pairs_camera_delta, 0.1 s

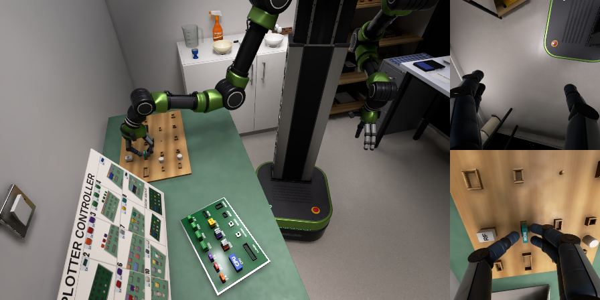R -328 9 1033, 11 70 70, 97 -24 9, 17, tips 0 -18 146, 12 16 147, -12 16 147. L 601 -41 1111, -1 93 38, 15 -37 92, 126, tips 0 75 145, 12 -74 147, -12 -74 147. Base. Camera 1594, -4 -72 -69

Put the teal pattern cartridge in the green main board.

R: position x=+0 y=-1 z=+1 grip=-2 thumb thumb_x=+0 thumb_y=+2 thumb_z=+0 index index_x=+0 index_y=-2 index_z=+0 middle middle_x=+0 middle_y=-2 middle_z=+0 | L: position x=+0 y=+0 z=+0
